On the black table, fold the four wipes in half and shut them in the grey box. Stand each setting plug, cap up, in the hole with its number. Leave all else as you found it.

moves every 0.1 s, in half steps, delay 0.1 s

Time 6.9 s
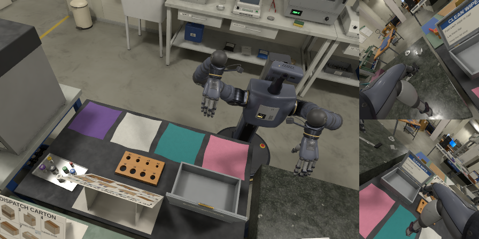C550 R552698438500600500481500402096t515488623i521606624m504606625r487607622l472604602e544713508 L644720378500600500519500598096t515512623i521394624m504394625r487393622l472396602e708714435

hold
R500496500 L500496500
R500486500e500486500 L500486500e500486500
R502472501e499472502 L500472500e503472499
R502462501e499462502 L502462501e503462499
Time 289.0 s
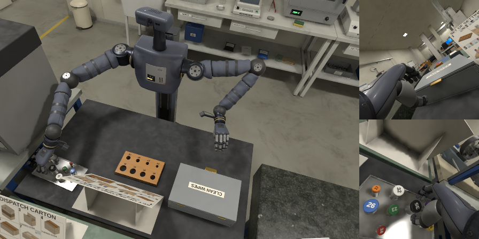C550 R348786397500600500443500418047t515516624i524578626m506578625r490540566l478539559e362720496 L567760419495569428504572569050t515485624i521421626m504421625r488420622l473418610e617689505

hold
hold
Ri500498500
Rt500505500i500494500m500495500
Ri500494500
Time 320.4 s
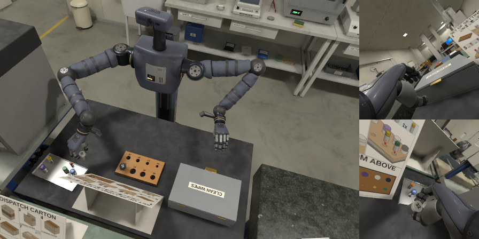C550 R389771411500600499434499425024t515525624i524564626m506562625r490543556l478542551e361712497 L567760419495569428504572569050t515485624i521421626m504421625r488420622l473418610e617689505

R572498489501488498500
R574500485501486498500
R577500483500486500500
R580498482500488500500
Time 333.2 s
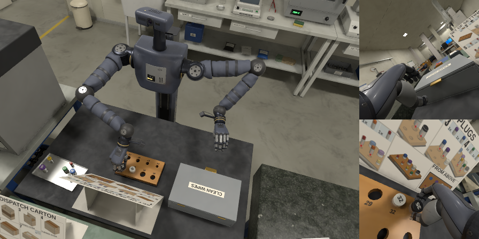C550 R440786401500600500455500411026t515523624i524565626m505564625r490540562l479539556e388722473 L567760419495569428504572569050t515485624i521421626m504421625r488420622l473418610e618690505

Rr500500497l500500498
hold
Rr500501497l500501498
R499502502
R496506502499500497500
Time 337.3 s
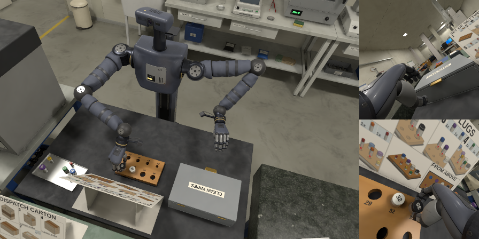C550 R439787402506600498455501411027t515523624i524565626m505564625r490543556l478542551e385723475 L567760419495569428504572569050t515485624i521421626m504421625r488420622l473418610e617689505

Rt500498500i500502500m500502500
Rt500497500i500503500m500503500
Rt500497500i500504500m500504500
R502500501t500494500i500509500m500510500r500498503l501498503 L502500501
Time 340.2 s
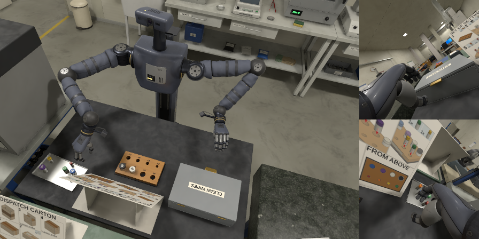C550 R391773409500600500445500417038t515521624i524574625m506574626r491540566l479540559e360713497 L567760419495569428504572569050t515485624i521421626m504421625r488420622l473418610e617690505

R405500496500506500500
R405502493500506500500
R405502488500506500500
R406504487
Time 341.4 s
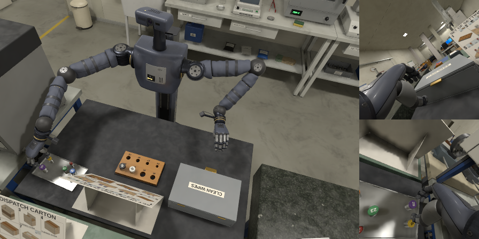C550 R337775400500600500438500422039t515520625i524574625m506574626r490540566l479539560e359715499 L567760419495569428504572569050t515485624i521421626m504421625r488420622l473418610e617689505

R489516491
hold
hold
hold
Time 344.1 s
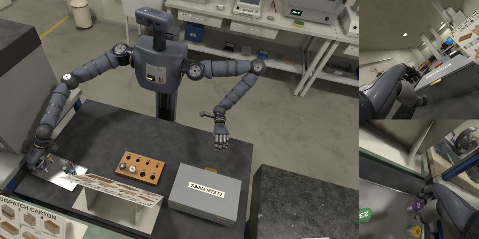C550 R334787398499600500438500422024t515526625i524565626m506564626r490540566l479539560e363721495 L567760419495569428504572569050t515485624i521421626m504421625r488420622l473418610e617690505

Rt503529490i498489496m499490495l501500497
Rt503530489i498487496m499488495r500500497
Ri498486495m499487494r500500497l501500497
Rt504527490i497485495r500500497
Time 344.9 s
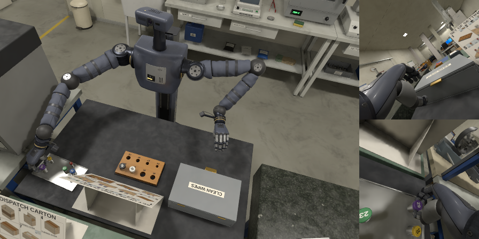C550 R334788398499600500438500422020t515529624i524565625m505563625r490540560l479540554e363721495 L567760419495569428504572569050t515485624i521421626m504421625r488420622l473418610e617690505

R500480500
R500464500
R500454500r500501499l500501498
R502446504
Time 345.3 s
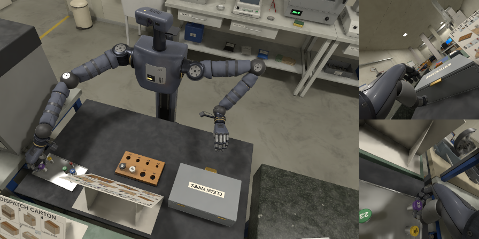C550 R334784398499600500438500422020t515529624i524565625m505563625r490540557l479541552e362719496 L567760419495569428504572569050t515485624i521421626m504421625r488420622l473418610e617690505

R507440511
R516450516r499502499
R524472519
R538490522
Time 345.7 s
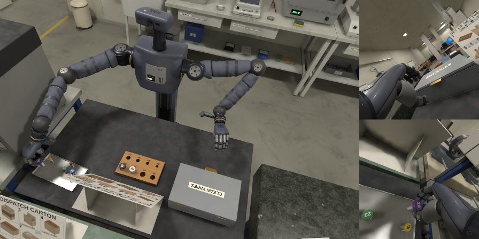C550 R336773400499600500438499422020t515529624i524565625m505563625r490542556l478541551e359714499 L567760419495569428504572569050t515485624i521421626m504421625r488420622l473418610e617690505

R551494523501498498500
R566494525501496498500
R578494525500496500500
R587496525500496500500
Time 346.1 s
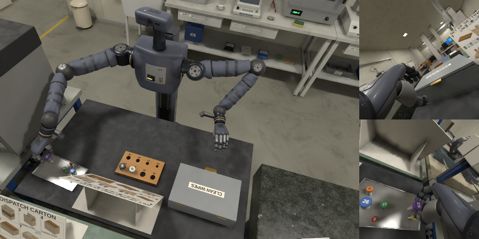C550 R347771405500600500439500421020t515529624i524565625m505563625r490543556l478541551e356712505 L567760419495569428504572569050t515485624i521421626m504421625r488420622l473418610e617690505

R594496522501494498500
R597498520501494498500
R601498517500494500500
R601498513500494500500
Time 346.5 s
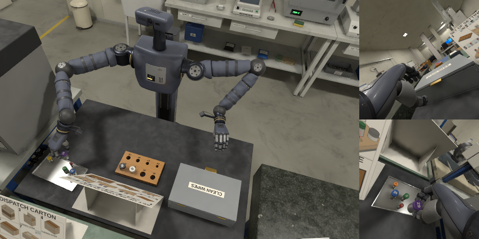C550 R367770410500600500442500419020t515529624i524565625m505563625r490543556l478541551e355712507 L567760419495569428504572569050t515485624i521421626m504421625r488420622l473418610e617690505

R597498508501494498500
R592498501501496498500
R586498492500496500500e525494457
R581498487500496500500
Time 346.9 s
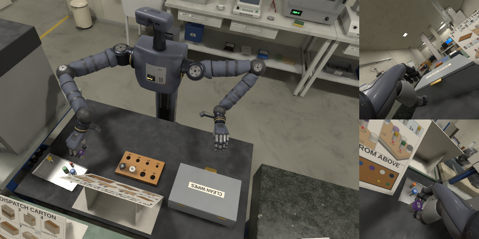C550 R389770412500600500445500417020t515529624i524565625m505563625r490543556l478541551e358713501 L567760419495569428504572569050t515485624i521421626m504421625r488420622l473418610e617690505

R581498485503496499500
R582498483501494498500
R581500480500494500500
R581500480500496500500
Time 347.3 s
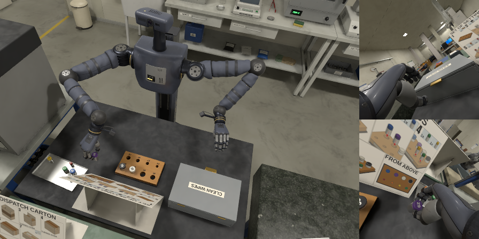C550 R407770409500600500448500415020t515529624i524565625m505563625r490543556l478541551e365712490 L567760419495569428504572569050t515485624i521421626m504421625r488420622l473418610e617690505

R582498478500496500500
R582498478500496500500
R582498478498496499500
R582500478498494499500
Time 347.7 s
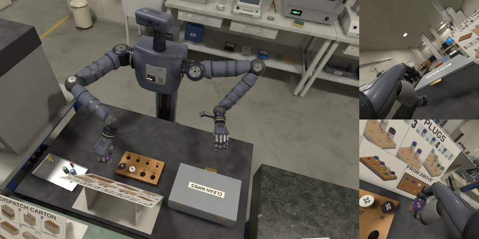C550 R425770404500600500451500413020t515529624i524565625m505563625r490543556l478541551e376713479 L567760419495569428504572569050t515485624i521421626m504421625r488420622l473418610e617690505

R582500478
R579500479500496500500
R578500481
R575500483500498500500
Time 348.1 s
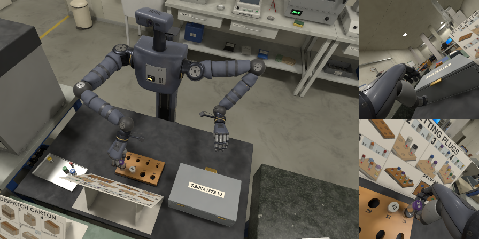C550 R443771399500600500454500411020t515529624i524565625m505563625r490543556l478541551e390714470 L567760419495569428504572569050t515485624i521421626m504421625r488420622l473418610e617690505

R572500484
R566502486
R563506488
R552516491t503527490i498484495
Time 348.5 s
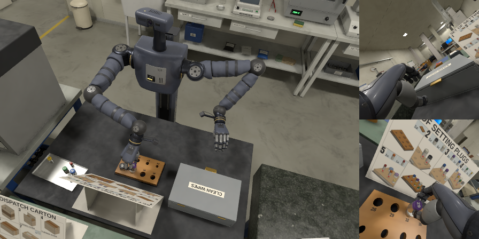C550 R459771395500600500454500411020t515529624i524565625m505563625r490543556l478541551e404714464 L567760419495569428504572569050t515485624i521421626m504421625r488420622l473418610e617690505

R535526495
R517532498498498499500
R504532500
R500524500
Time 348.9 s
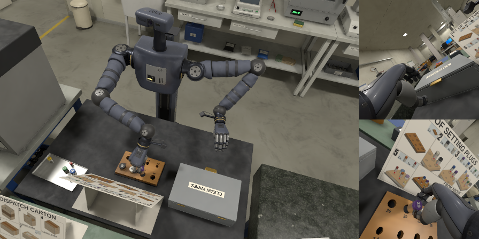C550 R467777394500600500455500411020t515529624i524565626m505563625r490543556l478541551e412717463 L567760419495569428504572569050t515485624i521421626m504421625r488420622l473418610e617690505

R500510500
hold
hold
hold
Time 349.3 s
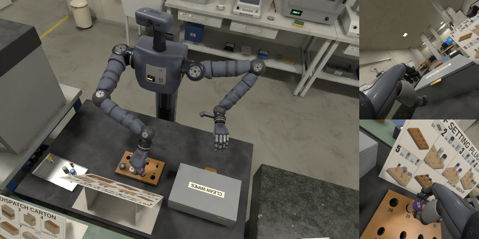C550 R467780394500600500455500411020t515529624i524565626m505563625r490543556l478541551e413719463 L567760419495569428504572569050t515485624i521421626m504421625r488420622l473418610e617690505

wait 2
R500500500t503529489i497483494m501488495
R500502500498500499500
R500506500
R499506502t504530488i497482493
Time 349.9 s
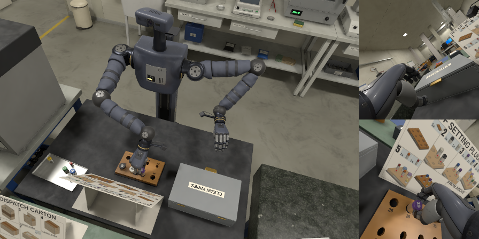C550 R467780394501600499455500411020t515529624i524565625m506563625r490543556l478541551e412719463 L567760419495569428504572569050t515485624i521421626m504421625r488420622l473418610e617690505

R499506502
R500506500
R500506500
R502506501
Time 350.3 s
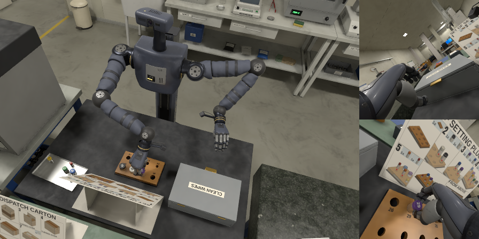C550 R467782394501600499455500411020t515529624i525565625m507563625r490543556l478541551e412720463 L567760419495569428504572569050t515485624i521421626m504421625r488420622l473418610e617690505

hold
R499506502
hold
hold
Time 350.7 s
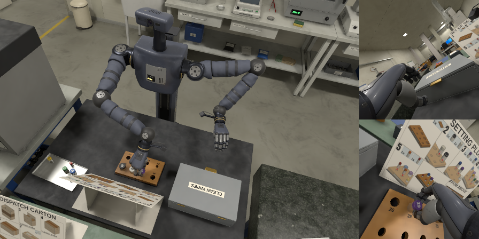C550 R467783394501600499455499411020t515529624i525565625m507563625r490543556l478541551e413721463 L567760419495569428504572569050t515485624i521421626m504421625r488420622l473418610e617690505

hold
R500504500
R500508500
R500510500t505530488
R500514500
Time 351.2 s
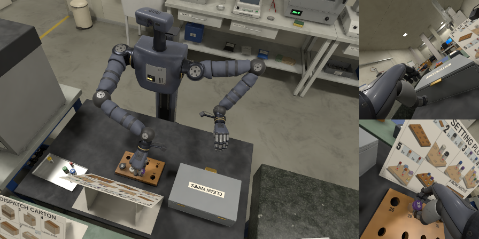C550 R467783394501600499455499411020t515529624i525565625m507563625r490543556l478541551e413721463 L567760420495569428504572569050t515485624i521421626m504421625r488420622l473418610e617690505

R500516500
R502514501
R502514501
R500516500
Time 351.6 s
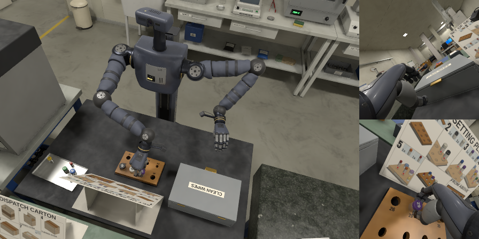C550 R467785394501600499455499411020t515529624i525565625m507563625r490543556l478541551e413722463 L567760420495569428504572569050t515485624i521421626m504421625r488420622l473418610e617690505

R500516500
R502516501
R502516501t506530488
R499516502e503514502
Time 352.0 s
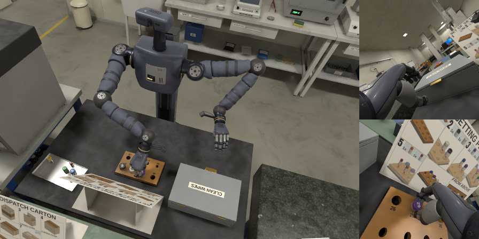C550 R467787394501600498455499411020t515529624i525565625m507563625r490543556l478541551e413723463 L567760420495569428504572569050t515485624i521421626m504421625r488420622l473418610e617690505

R499520502e502518504
R499522502i496481493
R499522502t503530488i497485495m499486494
hold
hold
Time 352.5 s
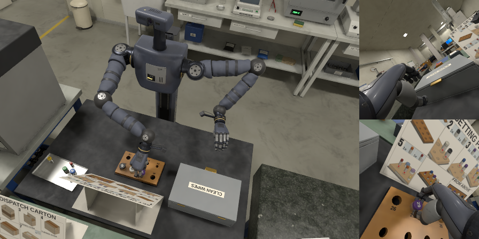C550 R468787394501600498455498411020t515529624i525565625m507563625r490543556l478541551e413724464 L567760420495569428504572569050t515485624i521421626m504421625r488420622l473418610e618690505

R499514502
R497506501
R498500499
R497494501
R497492501 L498498499
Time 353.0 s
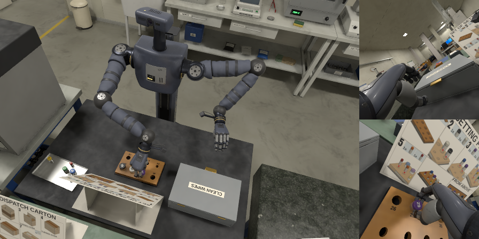C550 R468787394501600499455499411020t515530624i525565625m507564625r490543556l478541551e413724464 L567760419495569428504572569050t515485624i521421626m504421625r488420622l473418610e617690505

hold
hold
hold
R497496501
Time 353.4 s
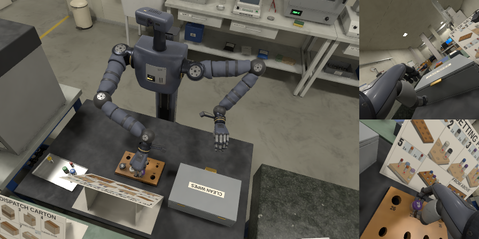C550 R467787394501600499455500411020t515530624i525565625m507564625r490543556l478541551e413723464 L567760419495570428504572569050t515485624i521421626m504421625r488420622l473418610e617690505

R497500501t502523492i497488496m499489495
Rt501508498i499496499m500496499
Rt500499500i500501500m500501500 L499500502
Rt500498500i500502500m500502500
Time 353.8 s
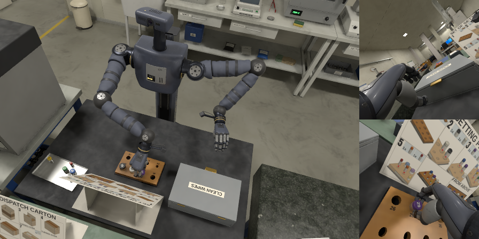C550 R467787394501600499455499411021t515529624i525566625m506564626r490543556l478541551e413723464 L567760419495569428504572569050t515485624i521421626m504421625r488420622l473418610e617690505

Rt500497500i500503500m500503500
Rt500497500i500504500m500504500
R502500501t500493500i500506500m500507500r500500503l500500503 L502500501
Rt500495500i499503500r500499504l500499503
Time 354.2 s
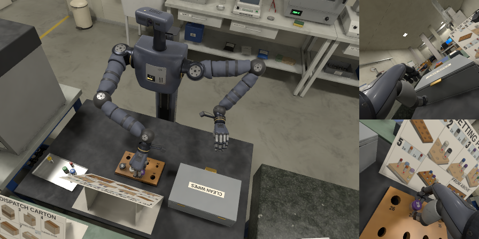C550 R467787394501600499455499411029t515525624i525570625m506568625r490543556l478541551e413723464 L567760419495569428504572569050t515485624i521421626m504421625r488420622l473418610e617690505

Rr500498507l501498506
Ri499500500r500499504l500499503
Rr500501503
Rr500500502l500500502
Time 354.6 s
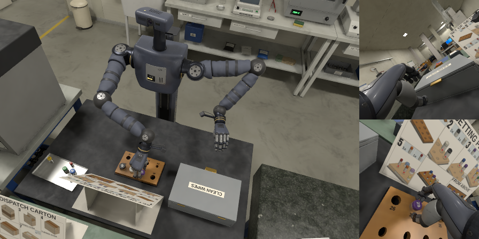C550 R467787394501600499455499411037t515521624i524573625m506573625r490542563l478540556e413723464 L567760419495569428504572569050t515485624i521421626m504421625r488420622l473418610e617689505

Rr500500502
hold
Rr500499501l501500501
R500496500r500499501l501500501
R500482500
R497466501r500500501l500500501
R489456503r500500501
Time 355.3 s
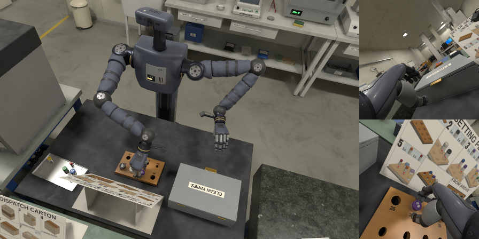C550 R467785394501600499455499411037t515521624i524573625m506573625r490540565l479540559e413722463 L567760419495569428504572569050t515485624i521421626m504421625r488420622l473418610e617689505

R479454504
R453464509502500501500
R426476512
R414486517502504501500 L496498500
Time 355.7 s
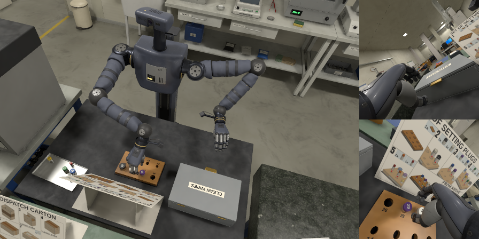C550 R462776395500600499455499411037t515521624i524573625m506573625r490540566l478540559e406717464 L567760419495569428504572569050t515485624i521421626m504421625r488420622l473418610e617689505

R413492519502506501500
R415496518500508500500 L502500501
R415498518500510500500i500499500m500499500
R414498520500512500500t500501500
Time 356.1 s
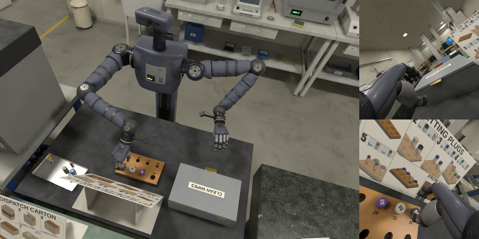C550 R443774399500600500452500413037t515521624i524573625m506573625r490540566l478540559e391715470 L567760419495569428504572569050t515485624i521421626m504421625r488420622l473418610e617690505

R412498520500514500500e444502537
R412498520502516501500
R413500519502516501500
R415498518500518500500
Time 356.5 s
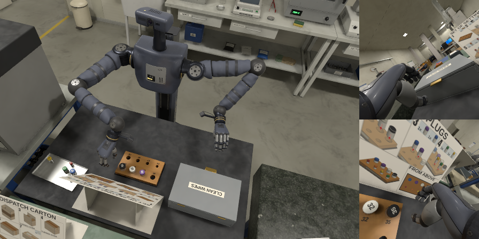C550 R424773403500600500443500418035t515521624i524572625m506572625r490540566l478540559e378715478 L567760419495569428504572569050t515485624i521421626m504421625r488420622l473418610e617689505

R418498517500518500500
R420500514500518500500
R421500509500522500500
R419502492500526500500
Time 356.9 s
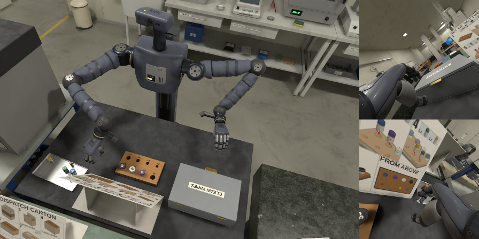C550 R406773407500600500432500426035t515522624i524572625m506572625r490540566l478540559e369714486 L567760419495569428504572569050t515485624i521421626m504421625r488420622l473418610e617689505

R417502475502530501500
R420506463502530501500
R427508458500528500500
R438510459500520500500
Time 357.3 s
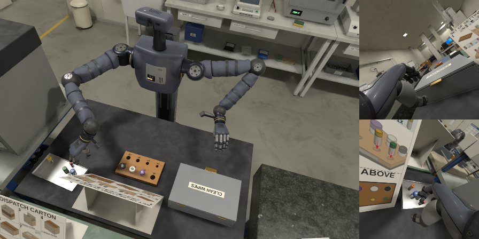C550 R387774402500600500418500443035t515522624i524572625m506572625r490540566l478540559e369714487 L567760419495569428504572569050t515485624i521421626m504421625r488420622l473418610e617689505

R450512466499510502500
R466518475
R478524482
R489524491
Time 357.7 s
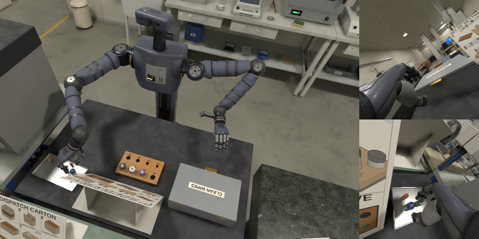C550 R376777395500600500413500451035t515522624i524572625m506572625r490540566l478540559e372716483 L567760419495569428504572569050t515485624i521421626m504421625r488420622l473418610e617689505

R497520498
R500518500
R500518500
R500520500
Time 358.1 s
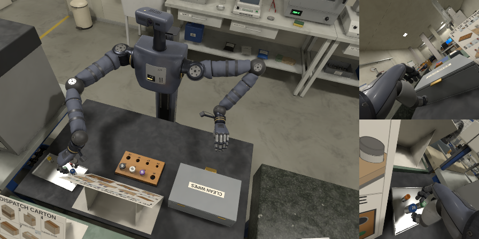C550 R375782393500600500413500451035t515522624i524572625m506572625r490540566l478540559e374718482 L567760419495569428504572569050t515485624i521421626m504421625r488420622l473418610e617689505

R502520501
R502518501
R500514500
R500508500
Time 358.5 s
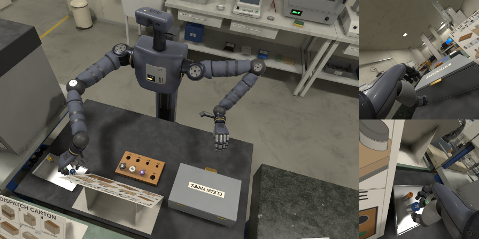C550 R375786393500600500413500451035t515522624i524572625m506572625r490540566l478540559e374720482 L567760419495569428504572569050t515485624i521421626m504421625r488420622l473418610e617689505

R500504500
R500502500
hold
hold
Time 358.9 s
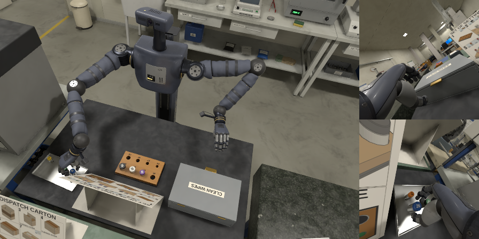C550 R375787393500600500413500451035t515522624i524572625m506572625r490540566l478540559e375721482 L567760419495569428504572569050t515485624i521421626m504421625r488420622l473418610e617689505

Rt500504500i500495500m500495500
hold
Rt500504500i500495500m500495500
Rt500504500i500495500m500495500
Ri500495500m500495500
